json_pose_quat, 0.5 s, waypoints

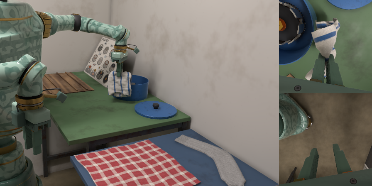R 328 -293 137, 0 0 -100, 87 -49 0, 30. L 379 471 158, 0 0 -100, -12 -99 0, 6. Base. Camera 703 -902 537, -14 94 -32, 98 17 7
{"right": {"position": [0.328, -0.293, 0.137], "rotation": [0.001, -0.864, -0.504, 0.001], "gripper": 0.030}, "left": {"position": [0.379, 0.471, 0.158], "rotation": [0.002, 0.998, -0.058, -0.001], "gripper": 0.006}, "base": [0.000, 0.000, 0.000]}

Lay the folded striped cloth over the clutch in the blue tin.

{"right": {"rotation": [0.000, -0.864, -0.504, 0.001]}, "left": {"position": [0.403, 0.592, 0.116], "rotation": [0.000, 0.992, -0.125, 0.001], "gripper": 0.004}}
